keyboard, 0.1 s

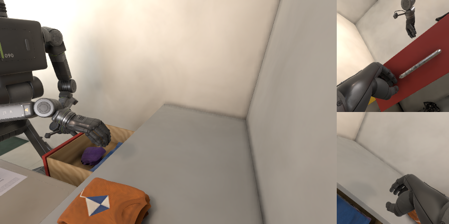R -220 411 605, 44 90 4, 89 -43 -15, 28, tips 15 25 124, 21 68 125, 4 68 125, -12 69 121, -28 71 109. L -428 611 919, 81 52 -26, -50 85 16, 5, tips 15 -36 125, 21 -56 125, 4 -56 125, -13 -58 122, -27 -60 109. Base. Camera 1304, 4 40 92, 100 -9 0

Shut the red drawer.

R> x1 L> d10 s3
